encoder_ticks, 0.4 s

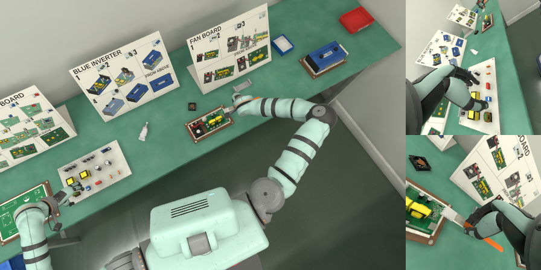R joints 89 86 -106 114 65 -58 97, 485 -376 87, -8 -8 -99, 97 -24 -6, 7, tips 12 28 105, 19 47 106, 6 49 105. L joints -1 67 20 113 123 -93 -7, 379 400 151, 0 0 -100, -64 77 0, 49, tips 13 -8 105, 18 -70 106, 3 -70 106. Torso joints 258. Base. Camera 83 -30 1177, 29 -12 -95, -42 -91 -1
3055,3028,838,3343,2782,1383,3147,7,12,28,105,19,47,106,6,49,105,2033,2816,2276,3329,3443,985,1966,49,13,-8,105,18,-70,106,3,-70,106,258,0,0,2048

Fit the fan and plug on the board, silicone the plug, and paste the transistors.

3015,2950,842,3028,2993,1655,2697,0,16,44,99,18,35,101,5,43,103,2032,2816,2276,3330,3443,985,1966,49,13,-8,105,18,-70,106,3,-70,106,258,0,0,2048
